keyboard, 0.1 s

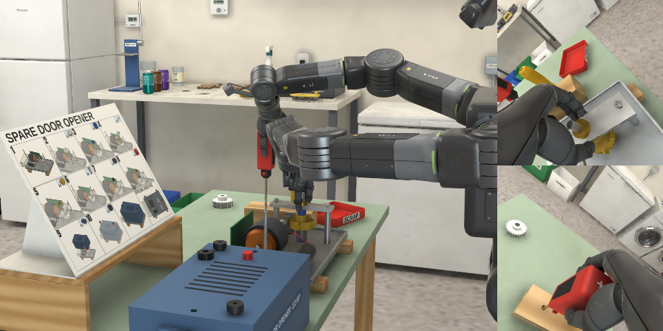R 50 401 1965, -4 100 -1, 33 2 94, 36, tips 15 21 124, 24 71 125, 6 71 125, -11 43 56, -22 42 51. L 130 492 1750, 0 100 0, -34 0 -94, 34, tips 15 -23 124, 23 -71 125, 7 -71 125, -10 -40 61, -21 -40 54. Base. Camera 630, 0 22 98, 100 0 0

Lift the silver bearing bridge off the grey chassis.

R> x15 L> r1 x15 ring 0 -1 -2
